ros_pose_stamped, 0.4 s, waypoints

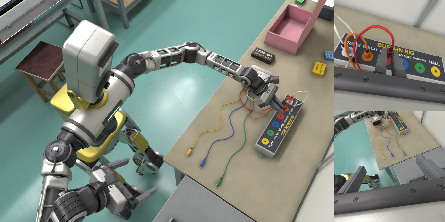R 363 -184 413, 25 78 -57, 95 -30 1, 110. L 647 440 98, 84 -7 -54, -8 -100 1, 11. Base. Camera 612 -349 1163, -32 44 -84, 86 50 -7
right_pose: {position: {x: 0.3632, y: -0.1839, z: 0.4135}, orientation: {x: -0.715, y: -0.526, z: -0.375, w: 0.270}}
right_gripper: {position: 0.1100}
left_pose: {position: {x: 0.6467, y: 0.4401, z: 0.0983}, orientation: {x: 0.876, y: -0.032, z: 0.481, w: 0.021}}
left_gripper: {position: 0.0111}
base: {forward: 0.0000, left: 0.0000, turn_left: 0.000}

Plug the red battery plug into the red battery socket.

right_pose: {position: {x: 0.3632, y: -0.1839, z: 0.4134}, orientation: {x: -0.715, y: -0.526, z: -0.375, w: 0.270}}
left_pose: {position: {x: 0.6491, y: 0.4397, z: 0.0968}, orientation: {x: 0.873, y: -0.040, z: 0.487, w: 0.019}}
left_gripper: {position: 0.0001}
base: {forward: -0.0001, left: 0.0000, turn_left: 0.000}
